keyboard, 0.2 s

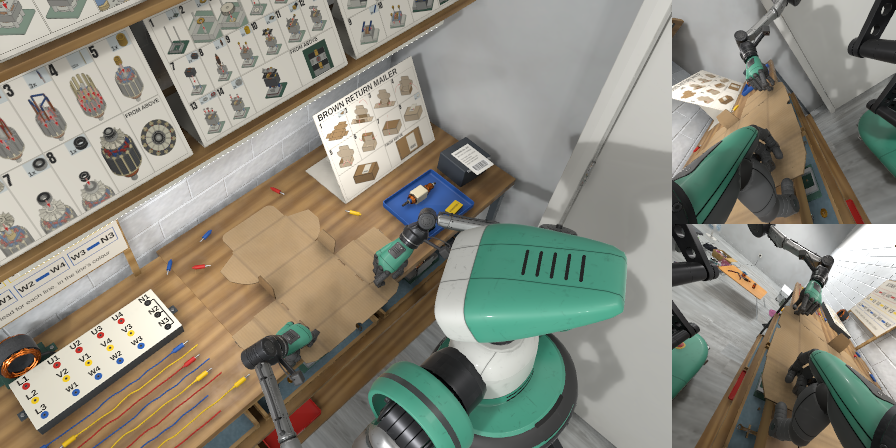R 165 1412 889, -12 99 -7, -79 -14 -60, 17, tips 17 24 106, 17 69 108, 6 44 74, -10 41 66, -21 39 60. L -63 1412 673, 9 99 11, -64 14 -75, 17, tips 17 -24 106, 17 -69 108, 6 -43 74, -10 -40 66, -21 -39 60. Base. Camera 1410, 1 79 61, 100 -1 0

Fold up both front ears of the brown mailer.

R> a1 x2 thumb 1 1 0 L> d1 x2 thumb 0 -2 0
